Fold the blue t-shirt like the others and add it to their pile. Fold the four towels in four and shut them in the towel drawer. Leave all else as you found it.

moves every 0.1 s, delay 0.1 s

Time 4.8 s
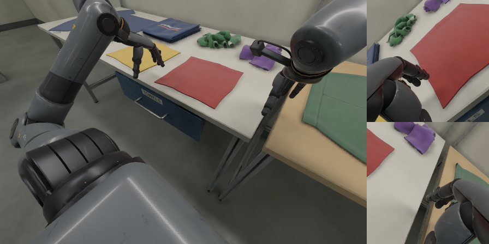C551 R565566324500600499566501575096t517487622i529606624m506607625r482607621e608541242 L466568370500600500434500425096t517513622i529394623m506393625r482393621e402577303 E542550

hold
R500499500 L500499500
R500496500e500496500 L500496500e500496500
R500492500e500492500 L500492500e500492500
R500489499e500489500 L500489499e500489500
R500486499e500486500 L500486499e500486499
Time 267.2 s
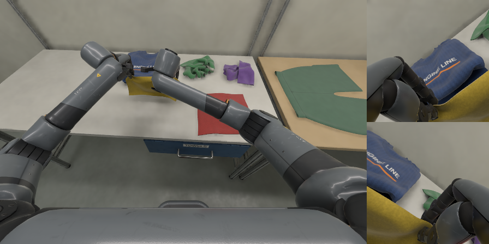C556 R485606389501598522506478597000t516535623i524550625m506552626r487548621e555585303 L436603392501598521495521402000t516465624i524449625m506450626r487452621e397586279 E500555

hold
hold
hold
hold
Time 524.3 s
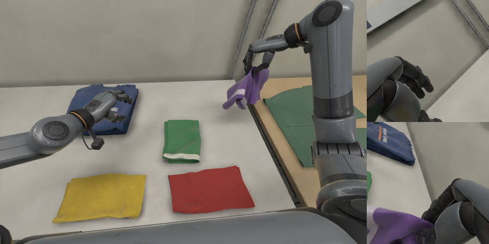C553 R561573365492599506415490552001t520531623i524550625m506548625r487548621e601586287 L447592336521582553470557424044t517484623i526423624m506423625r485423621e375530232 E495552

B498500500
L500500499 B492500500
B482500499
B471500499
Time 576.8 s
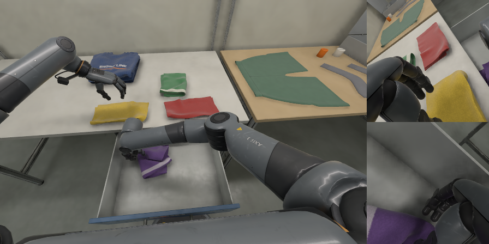C553 R443666323533594503406533491040t517518624i526575624m506575624r485575621e531581305 L424605368504600501403504474042t517482624i526424625m506424625r485424621e386558277 E495552

R504472500499502510500
R507472500499503509500e530492512
R509475499500504508500
R513479498500506506500
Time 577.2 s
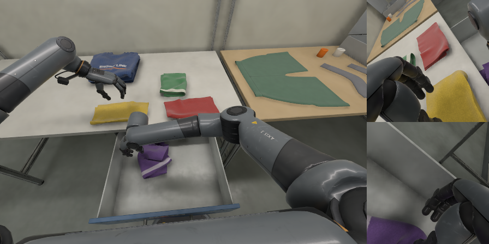C553 R444655323519598501402519495040t517518624i526575624m506575624r485575621e544578310 L424605368504600501403504474042t517482624i526424625m506424625r485424621e386558277 E495552

R518483498500507505500
R524487499500508504500
R528488499500508504500
R532489498499508504500
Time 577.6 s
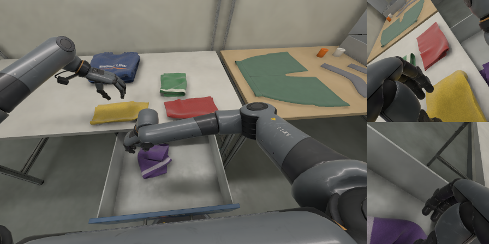C553 R452648323511599500401511506040t517518624i526575624m506575624r485575621e560578311 L424605368504600501403504474042t517482624i526424625m506424625r485424621e386558277 E495552

R533491497500508504500
R534494498500508503500
R533496498500508503500e537499489
R531498498500507503500
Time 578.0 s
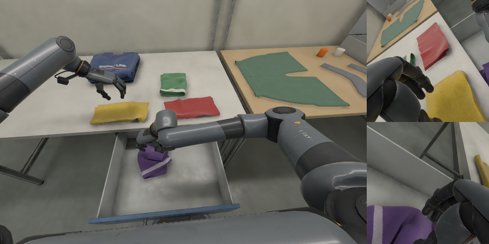C553 R466644322505600499402505518040t517518624i526575624m506575624r485575621e577579307 L424605368504600501403504474042t517482624i526424625m506424625r485424621e386558277 E495552

R529500498500507502500
R528501499500507501500
R528502500500506500500
R528503500500506500500
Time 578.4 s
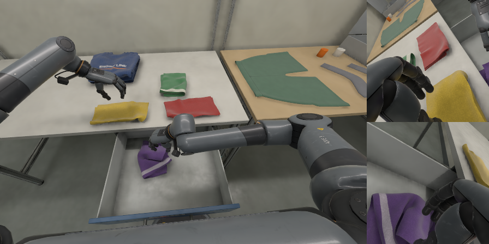C553 R479644321502600499404502529040t517518624i526575624m506575624r485575621e590579300 L424605368504600501403504474042t517482624i526424625m506424625r485424621e386558277 E495552

R529504499500506500500
R529505499500506501500
R528506499500506501500
R527507499500506500500
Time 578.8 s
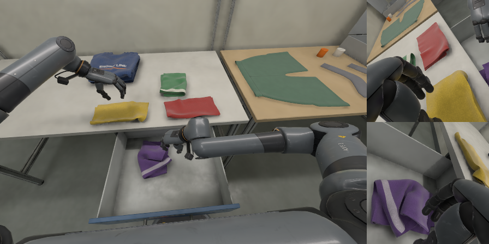C553 R492646321501600500407501538040t517518624i526575624m506575624r485575621e601579292 L424605368504600501403504474042t517482624i526424625m506424625r485424621e386558277 E495552

R523507499500505500500
R518506500500504500500
R513505500500503500500
R507503500
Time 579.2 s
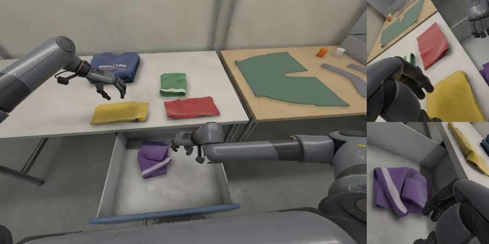C553 R501648320500600500410500544040t517518624i526575624m506575624r485575621e607578286 L424605368504600501403504474042t517482624i526424625m506424625r485424621e386558277 E495552

hold
hold
R498501500500502500500t500501500r500499500
R496502500500505500500t500505499i500498500m500499500
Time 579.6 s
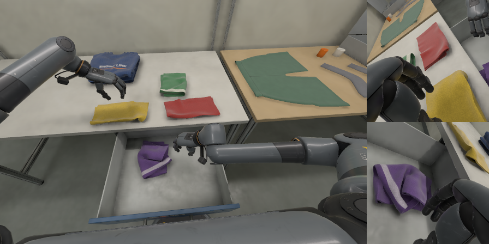C553 R502649320500600500411500545040t517518624i526575624m506575624r485575621e607579286 L424605368504600501403504474042t517482624i526424625m506424625r485424621e386558277 E495552

R493503500500507501500t500501500i500499500
R491503501501509501500
R489505500501511500500e489519497
R488507500500512500500e487520497
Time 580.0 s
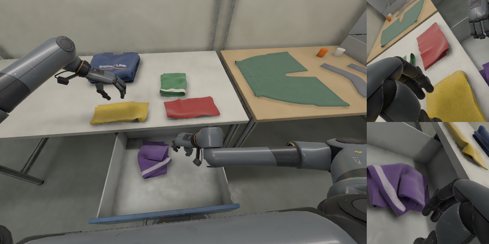C553 R498650320499600500417499555037t517520624i526574624m506574624r485574621e604586284 L424605368504600501403504474042t517482624i526424625m506424625r485424621e386558277 E495552

R487508500500512501500e486522495
R488509499501512501500e486523494
R489509499501512500500
R488510499501513500500
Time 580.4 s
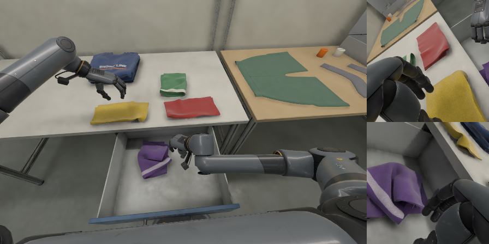C553 R493654320499600501428499570038t517520624i526574624m506574624r485574621e597595282 L424605368504600501403504474042t517482624i526424625m506424625r485424621e386558277 E495552

R488510500501513501500
R489511500500512501500
R489512499500512500500
R488513499501512500500
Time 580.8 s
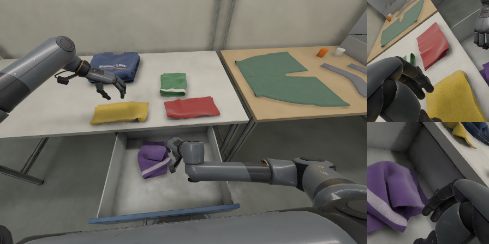C553 R488658320499600501443498582038t517520624i526574624m506574624r485574621e589604279 L424605368504600501403504474042t517482624i526424625m506424625r485424621e386558277 E495552

R488515498501512500500
R489516498501512501500
R491517499501510501500
R494518499501507500500
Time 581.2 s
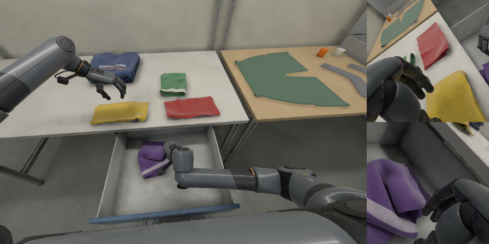C553 R483665320498600503459497591038t517520624i526574624m506574624r485574621e581611274 L424605368504600501403504474042t517482624i526424625m506424625r485424621e386558277 E495552

R496517499500505500500e491505497
R498516500500503500500
R499513500
R500510500500501500500
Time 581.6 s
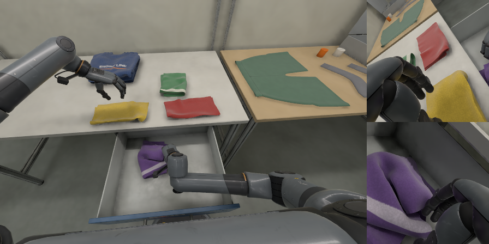C553 R481673320499600503465497594038t517520624i526574624m506574624r485574621e577613273 L424605368504600501403504474042t517482624i526424625m506424625r485424621e386558277 E495552

hold
hold
hold
R499501499t500505500i500496500m500495500r500496500
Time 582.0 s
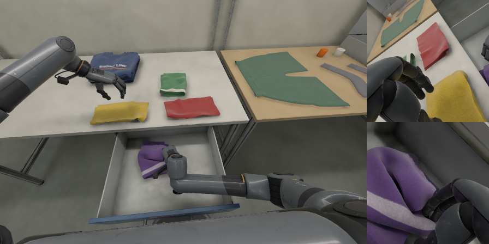C553 R481674320499600503466496594038t517520624i526574624m506574624r485574621e577613273 L424605368504600501403504474042t517482624i526424625m506424625r485424621e386558277 E495552

R499502499
R500502499t500505500i500496500m500495500r500495500
R500502499t500505500i500496500m500495500r500496500
Rt500504500i500496500m500495500r500496500
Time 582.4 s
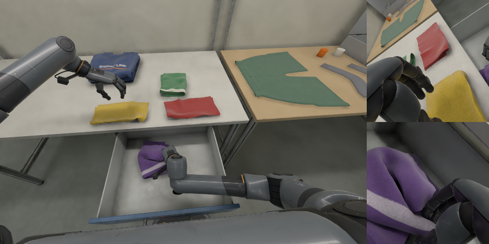C553 R481675319499600503466496594027t517525624i526570625m506568625r485569621e577614272 L424605368504600501403504474042t517482624i526424625m506424625r485424621e386558277 E495552

Rt500504500i500495500m500495500r500496500
Rt500504500i500495500m500495500r500496500
Rt500505500i500495500m500495500r500496500
Rt500505500i499495500m500495500r500496500
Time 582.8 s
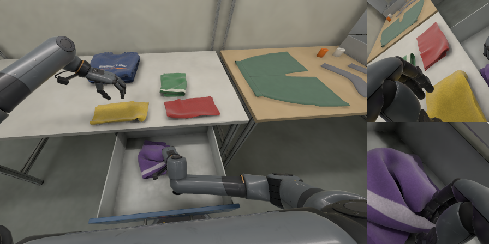C553 R481675319499600503466496594016t517530624i525565625m506562625r486564621e577614272 L424605368504600501403504474042t517482624i526424625m506424625r485424621e386558277 E495552

Rt500505500i499494500m500495500r500496500
Rt500505500i499494500m500495500r500496500
Rt500505500i499494500m500495500r500496500
Rt500505500i499493500m500495500r500496500
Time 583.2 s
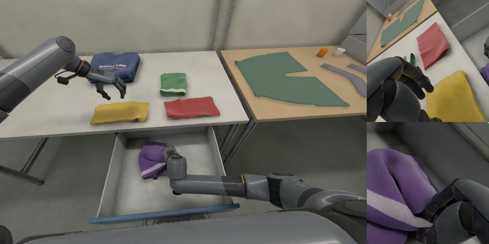C553 R481675319499600503466496594005t517536624i525559625m506556625r486559621e577614272 L424605368504600501403504474042t517482624i526424625m506424625r485424621e386558277 E495552

Rt500506500i499492500m500495500r500495500
Rt500507499i499491499m500494499r500495500
Rt500504499i500495498m500493499r500495500
Rt502521493i499485495m500493497r501493500
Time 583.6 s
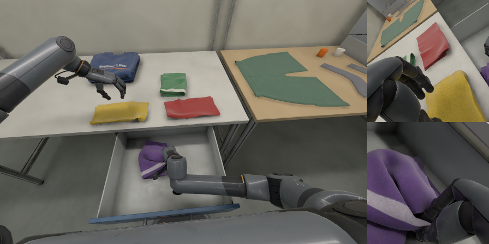C553 R481675319499600503466496594002t517534625i524555626m506552626r487553621e577614272 L424605368504600501403504474042t517482624i526424625m506424625r485424621e386558277 E495552

Rt504537483i498477490m500489494
Rt507548473i498472485m500486491
Rt507547474i498472486
hold
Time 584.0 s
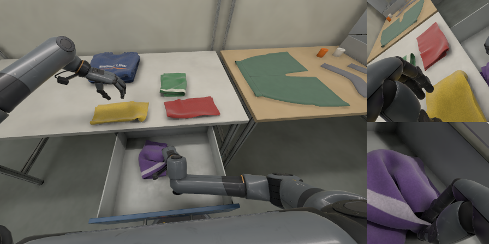C553 R481675319499600503466496594000t516537624i524554626m506553626r487548621e577614272 L424605368504600501403504474042t517482624i526424625m506424625r485424621e386558277 E495552

hold
hold
hold
hold
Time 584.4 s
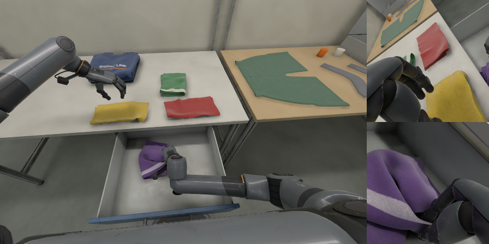C553 R481675319499600503466496594000t515538624i524554626m506553626r487548621e577614272 L424605368504600501403504474042t517482624i526424625m506424625r485424621e386558277 E495552

hold
hold
hold
hold
R500499500
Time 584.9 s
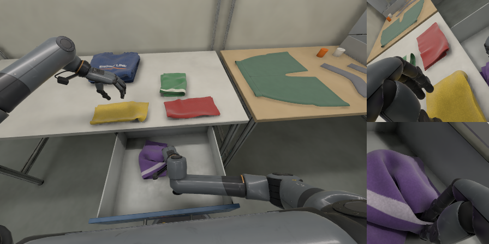C553 R481675319499600503466496594000t513539624i524554626m506553626r487548621e577614272 L424605368504600501403504474042t517482624i526424625m506424625r485424621e386558277 E495552

R500496500
R500493499
R500491499
R500491498500501500500
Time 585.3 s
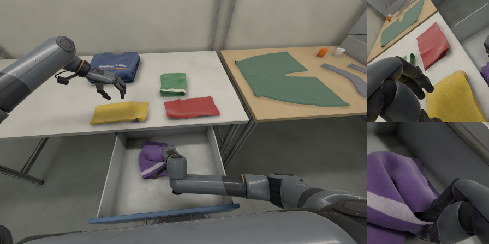C553 R481673319499600503466497594000t513539624i524554626m506553626r487548621e577613272 L424605368504600501403504474042t517482624i526424625m506424625r485424621e386558277 E495552

R500492497
R500494496500502500500
R501496496500504500500
R500497494500505500500
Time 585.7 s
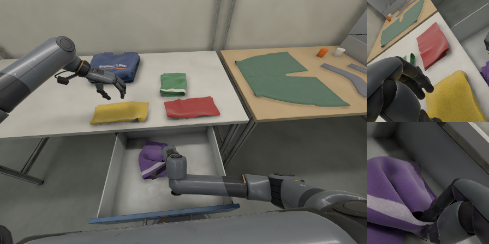C553 R481670318499600503468497595000t513539624i524554626m506553626r487548621e577614271 L424605368504600501403504474042t517482624i526424625m506424625r485424621e386558277 E495552

R500497493501505500500
R500498491500505500500
R500499490500505500500
R500499489500505500500e496502495
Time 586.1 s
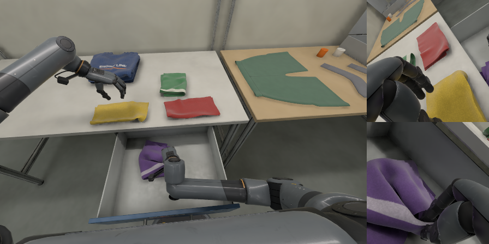C553 R481669314499600504475496597000t513539624i524554626m506553626r487548621e576616268 L424605368504600501403504474042t517482624i526424625m506424625r485424621e386558277 E495552

R500500489500505500500
R500500492
R500500494500502499500
hold
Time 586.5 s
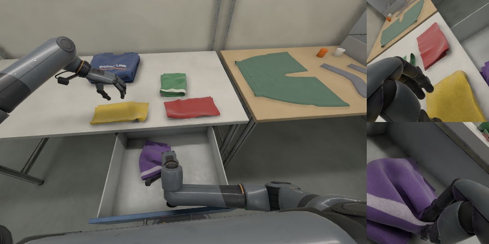C553 R481669310499600504481496598000t513540624i524554626m506553626r487548621e575617266 L424605368504600501403504474042t517482624i526424625m506424625r485424621e386558277 E495552

hold
R500500500
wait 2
R500498499500501501500
R499495499
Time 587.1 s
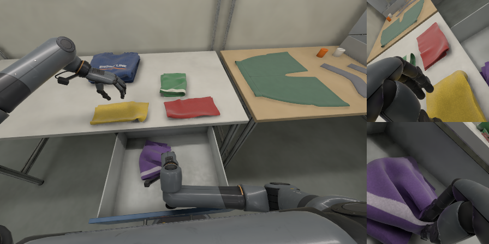C553 R481669310499600504482496598000t513540624i524554626m506553626r487548621e574617266 L424605368504600501403504474042t517482624i526424625m506424625r485424621e386558277 E495552

R499493498501502500500
R498491497501502500500
R497490496501502500500
R498489496501503500500
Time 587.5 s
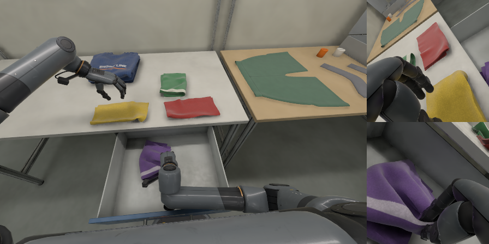C553 R480665309499600505485495599000t513540624i524554626m506553626r487548621e573618265 L424605368504600501403504474042t517482624i526424625m506424625r485424621e386558277 E495552

R497488496501503501500
R497488496501503501500
R497489495501503500500
R496489494502503500500
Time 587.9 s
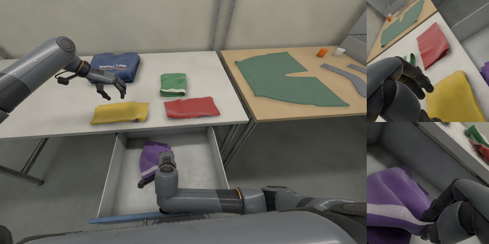C553 R479660307499600507489493599000t513540624i524554626m506553626r487548621e571619264 L424605368504600501403504474042t517482624i526424625m506424625r485424621e386558277 E495552

R496490494502503500500e493502501
R496490494501503500500
R495491494501503500500
R496492494501503500500
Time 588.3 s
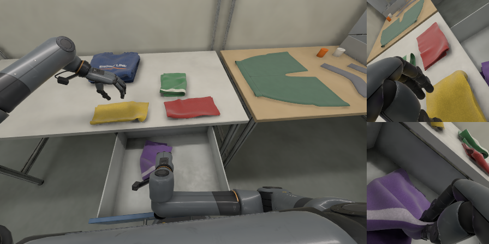C553 R477655304499600509494491599000t512540624i524554626m506553626r487548621e568619263 L424605368504600501403504474042t517482624i526424625m506424625r485424621e386558276 E495552

R497494495501502500500t511542476
R497496497501502500500
R499498498
hold
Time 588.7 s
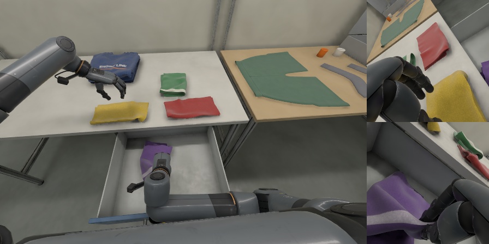C553 R476653303499599511497489599000t512540624i524554626m506553626r487548621e566620263 L424605368504600501403504474042t517482624i526424625m506424625r485424621e386558277 E495552

hold
hold
R501502499499500500500
R503503499
R505505498499499500500
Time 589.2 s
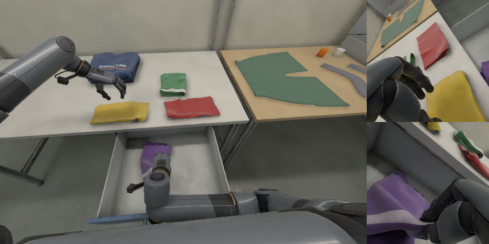C553 R476654302499600510497490599000t512540624i524554626m506553626r487548621e567620262 L424605368504600501403504474042t517482624i526424625m506424625r485424621e386558277 E495552

R506507497499499500500
R507508496499499500500
R507509496498499500500
R507510497
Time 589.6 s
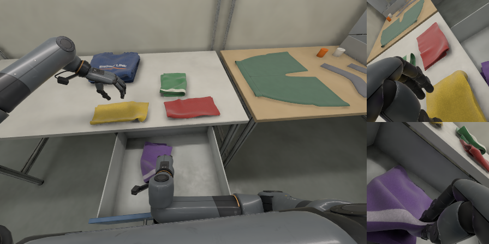C553 R479658301499600507495493600000t512540624i524554626m506553626r487548621e570620261 L424605368504600501403504474042t517482624i526424625m506424625r485424621e386558277 E495552

R507509497498500499500
R507510497498499499500
R506510497498499500500
R506511497498499500500e507498501
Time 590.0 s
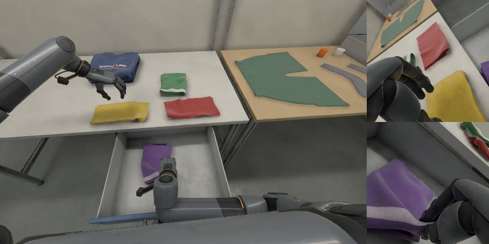C553 R482662299500600505494495600000t512540623i524554626m506553626r487548621e573619259 L424605368504600501403504474042t517482624i526424625m506424625r485424621e386558277 E495552

R505511498498499500500
R505511498498499500500
R505511498498499500500
R504511498498498500500
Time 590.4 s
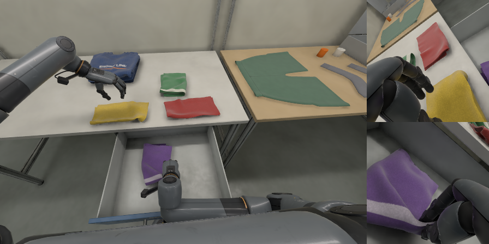C553 R484667298500600502492498600000t512540623i524554626m506553626r487548621e576619259 L424605368504600501403504474042t517482624i526424625m506424625r485424621e386558277 E495552

R503510499
R503508499499499500500
R502505499
hold
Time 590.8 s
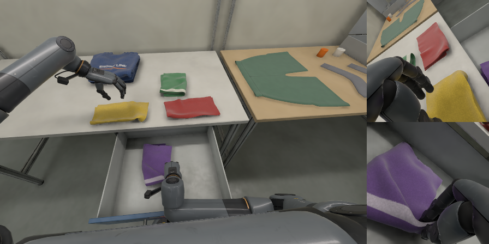C553 R486671298500600500491500600000t512540623i524554626m506553626r487548621e577618259 L424605368504600501403504474042t517482624i526424625m506424625r485424621e386558277 E495552

R500501500
hold
R500500500
Rt511541477
Rt508529486i499483493m500493495r499506501
Rt505501497i500503498m500509498r499514501
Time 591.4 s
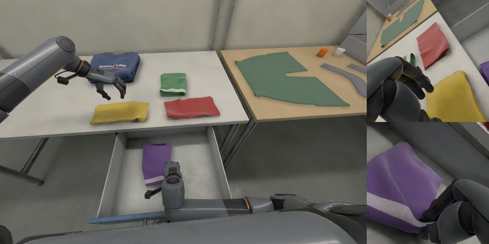C553 R486671298500600500491500600000t512540623i524554626m506553626r487549621e577618259 L424605368504600501403504474042t517482624i526424625m506424625r485424621e386558277 E495552

Rt505481500i502517499m500515499r498524501
Rt505478500i502520499m500519499r498517500
Rt504477500i502520498m500515499r499509499
Rt501491500i501508499m500507499r499505499
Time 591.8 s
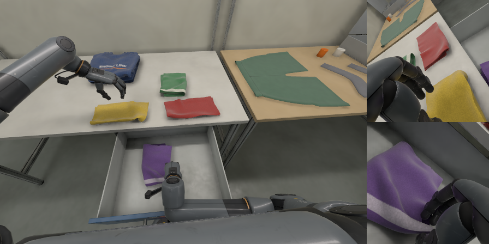C553 R486671298500600500491500600036t517520623i526573625m506573625r485570621e577618259 L424605368504600501403504474042t517482624i526424625m506424625r485424621e386558277 E495552

Rt500499500i500501500m500501500
hold
hold
Rr500501500
hold
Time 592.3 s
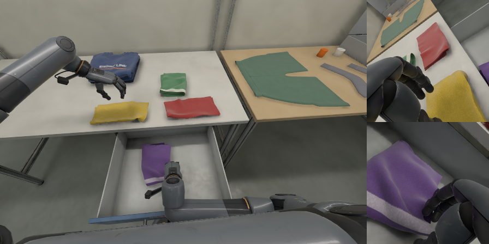C553 R486671298500600500491500600038t517519623i526574625m506574624r485574621e577618259 L424605368504600501403504474042t517482624i526424625m506424625r485424621e386558277 E495552

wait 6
R501495500t500494500i501506500m500506500r499506500
R502489500500499500500t500491500i501510500m500510500r499510500
R502484501501498500500
R501483502501498500500e503497506
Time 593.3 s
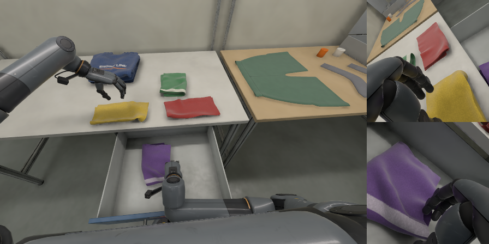C553 R486668298500600500490500599051t517513623i527581625m506581625r484581621e578618259 L424605368504600501403504474042t517482624i526424625m506424625r485424621e386558277 E495552

R499486504501496500500i500501500
R496490506501494500500
R490494510501493500500
R484495514501491500500
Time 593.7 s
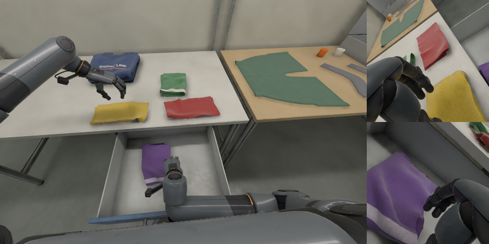C553 R485662300500600502483498598056t517510623i527583625m506584624r484584621e578617263 L424605368504600501403504474042t517482624i526424625m506424625r485424621e386558277 E495552

R481496518501491500500
R480498519501491500500
R481500518500491500500
R483502516500491500500
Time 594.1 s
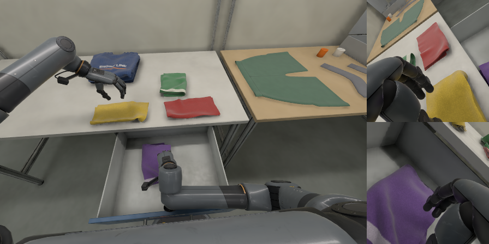C553 R477661308500600503469497595057t517510623i527583625m506584624r484584621e573616270 L424605368504600501403504474042t517482624i526424625m506424625r485424621e386558276 E495552

R483506516500491501500e492494517
R484510516500491501500
R487513514500491500500
R490515511501492500500
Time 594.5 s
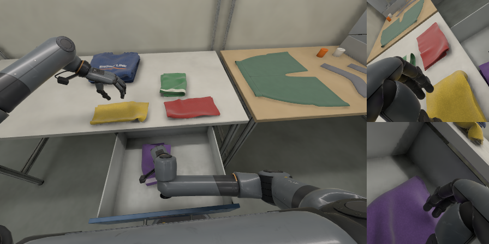C553 R469665315499600502456498590057t517510623i527583625m506584624r484584621e569613277 L424605368504600501403504474042t517482624i526424625m506424625r485424621e386558277 E495552

R493516506501495501500
R496516503500497501500
R498514501
R500511501500499500500
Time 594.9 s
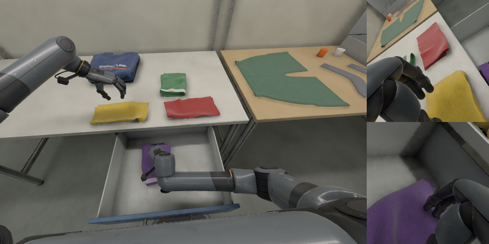C553 R467672318499600503450497587057t517510623i527583625m506584624r484584621e567613277 L424605368504600501403504474042t517482624i526424625m506424625r485424621e386558277 E495552

R500506500
hold
hold
Rt500499501
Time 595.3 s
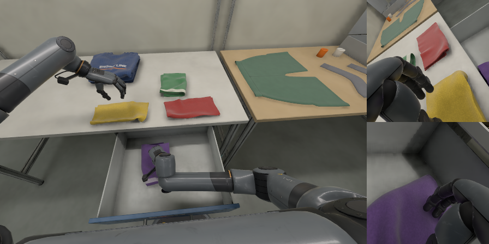C553 R466673318498600503449497586057t517510624i527583625m506583624r484584621e567614277 L424605368504600501403504474042t517482624i526424625m506424625r485424621e386558277 E495552

hold
hold
Rt499500500m500501501
hold
Ri500501500
Rt500499500
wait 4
Ri500501501
hold
Rm500501500
hold
hold
R498502501i500501499
R496502502
